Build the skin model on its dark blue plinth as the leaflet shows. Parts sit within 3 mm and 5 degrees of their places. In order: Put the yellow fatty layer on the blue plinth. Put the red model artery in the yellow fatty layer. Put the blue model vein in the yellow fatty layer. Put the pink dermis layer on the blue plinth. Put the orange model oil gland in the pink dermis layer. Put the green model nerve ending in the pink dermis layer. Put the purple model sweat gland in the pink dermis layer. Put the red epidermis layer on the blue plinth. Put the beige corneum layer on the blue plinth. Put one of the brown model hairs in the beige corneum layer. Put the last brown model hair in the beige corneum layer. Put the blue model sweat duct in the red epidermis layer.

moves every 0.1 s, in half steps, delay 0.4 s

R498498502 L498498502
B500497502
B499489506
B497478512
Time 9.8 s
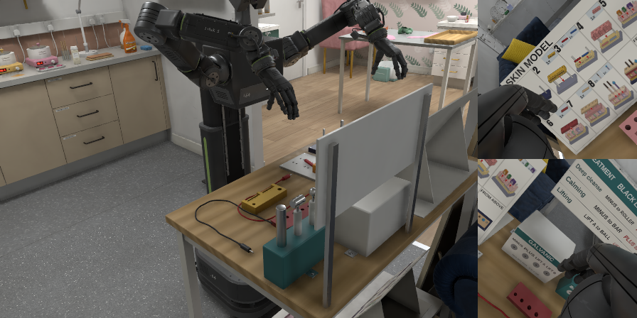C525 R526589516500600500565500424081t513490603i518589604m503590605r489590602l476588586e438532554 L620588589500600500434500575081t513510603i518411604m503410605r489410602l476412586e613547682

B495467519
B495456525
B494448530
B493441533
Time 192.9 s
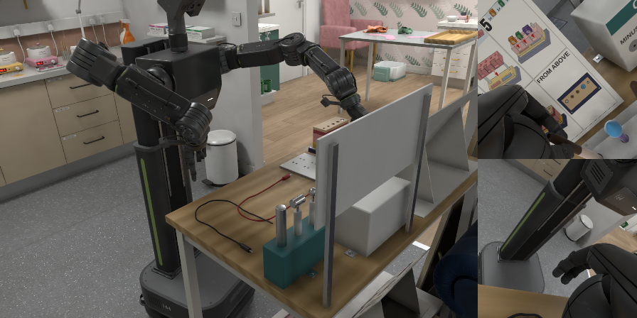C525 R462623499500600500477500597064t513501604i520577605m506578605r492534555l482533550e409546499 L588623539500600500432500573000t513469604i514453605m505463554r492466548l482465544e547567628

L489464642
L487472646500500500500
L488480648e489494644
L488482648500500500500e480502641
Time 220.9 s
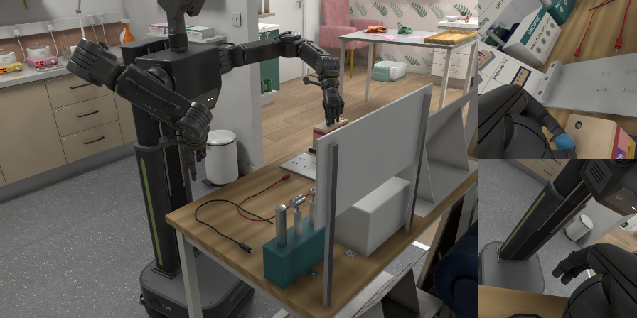C525 R462623499500600500477500597064t513501604i520577605m506578605r492534555l482533550e409546499 L573629589499600499494501600006t514475604i513450605m506462553r491464547l482465543e549575682

Lt500494498i501506498
Lt500501500i500501500
Li500499500
Lt500501500i500498500
Lt500502500i500498500
Lt500503500i500497500
Lt500505500i500493500m500501504r500500502l500500502
Lt500503500i500492499r500501503l500501503
Lt499500500i499493499m500500505r500502506l501502503
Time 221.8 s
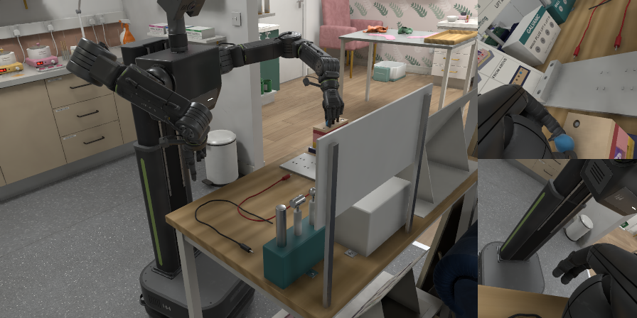C525 R462623499500600500477500597064t513501604i520577605m506578605r492534555l482533550e409546499 L573629589499600499494501600009t513477604i513448606m506462553r491464547l482465543e549576682

Lm499500505l500501504
L498498500i500501500m499500505r500500503
Li500502501m500500504r500500502l500500503
Lm500500502r500500502
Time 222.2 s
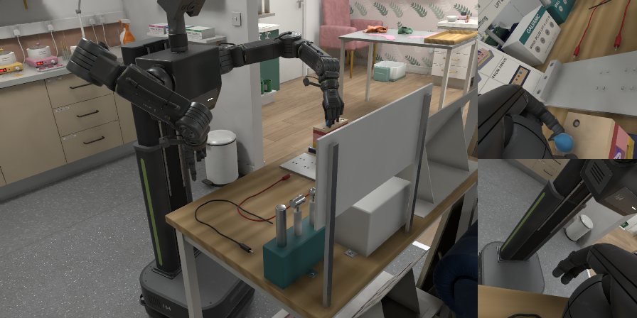C525 R462623499500600500477500597064t513501604i520577605m506578605r492534555l482533550e409546499 L573629589499600499494501600016t513481604i513440605m506463556r492465550l482466545e549576682

Lm500500502
Li500501500m500500501l501500501
Lr500500501
hold
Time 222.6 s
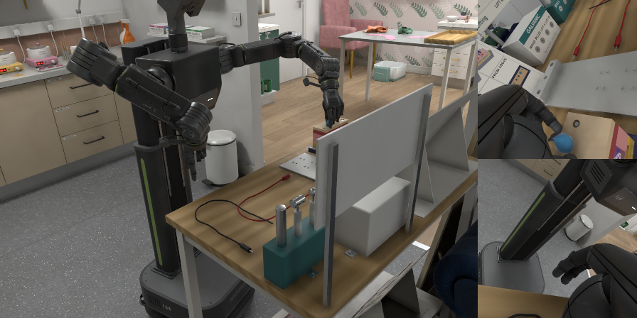C525 R462623499500600500477500597064t513501604i520577605m506578605r492534555l482533550e409546499 L573629589499600499494501600015t512479604i513441606m505464562r492466555l482467550e549576682

L498482502t500506501i500495500
L498452502t500512501i500489500
L500420514t500512500i500489500
L503398532
L506392552e481470535
L509396567e477474544
L508412574e475482547
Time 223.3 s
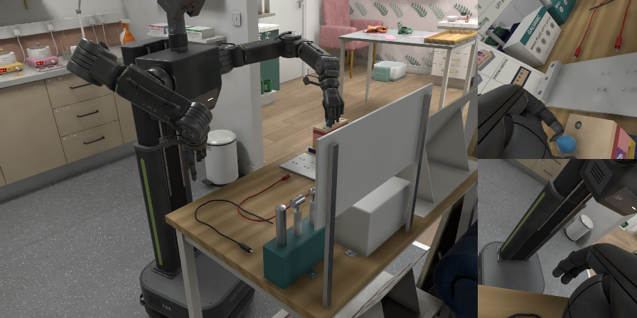C525 R462623499500600500477500597064t513501604i520577605m506578605r492534555l482533550e409546499 L573624589500600499494501600028t512488605i513432606m505463562r492466556l482467550e549574683

L508434572500500502500e477488542
L505458556
L504478536
hold
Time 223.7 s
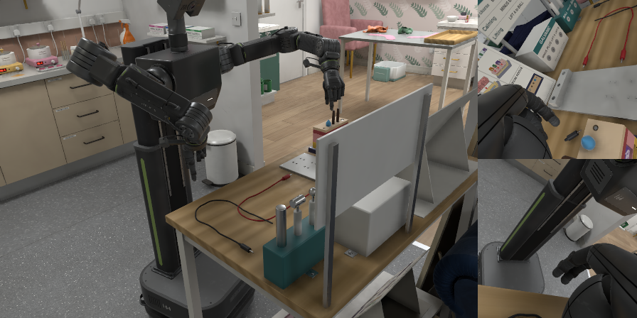C525 R462623499500600500477500597064t513501604i520577605m506578605r492534555l482533550e409546499 L574609596500600499494501600033t512492604i513430606m505463562r492466556l482467550e545570689

hold
hold
hold
hold
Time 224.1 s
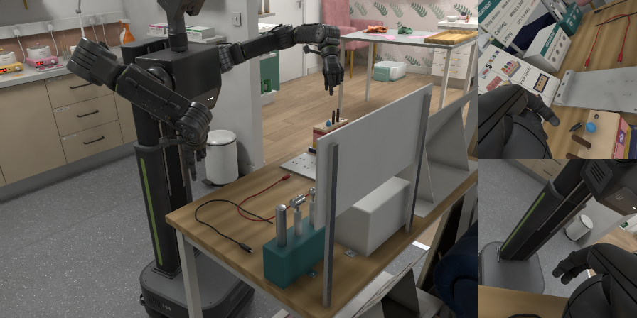C525 R462623499500600500477500597064t513501604i520577605m506578605r492534555l482533550e409546499 L575603605499600499494501600033t512492604i513430605m505463562r492466556l482467550e543569694

hold
hold
hold
hold
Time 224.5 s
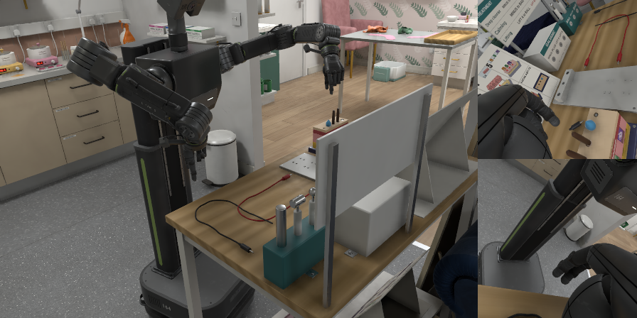C525 R462623499500600500477500597064t513501604i520577605m506578605r492534555l482533550e409546499 L575603605499600499494501600033t512492604i513430605m505463562r492466556l482467550e543569694

hold
hold
hold
hold
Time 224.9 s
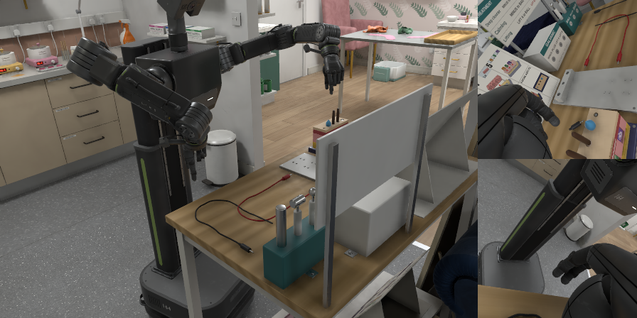C525 R462623499500600500477500597064t513501604i520577605m506578605r492534555l482533550e409546499 L575603605499600499494501600033t512492604i513430605m505463562r492466556l482467550e543569694

done
